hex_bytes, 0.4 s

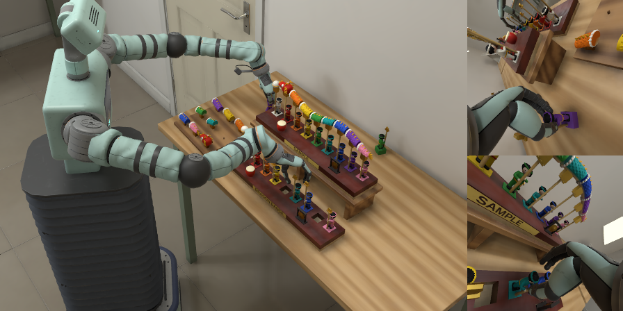R 180 1272 1296, 18 97 -15, 98 -20 -9, 38, tips 12 13 105, 20 64 106, 5 64 106. L 117 1304 1773, 17 94 28, -48 -17 86, 15, tips 13 -25 104, 20 -52 105, 5 -54 105. Base. Camera 1381, -1 67 74, 100 2 0

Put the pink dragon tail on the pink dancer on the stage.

9D35D447185C91A6988098008008008008008008008008007EF81279B800800800FF57F781E80980A7FB7F8801805806800800800
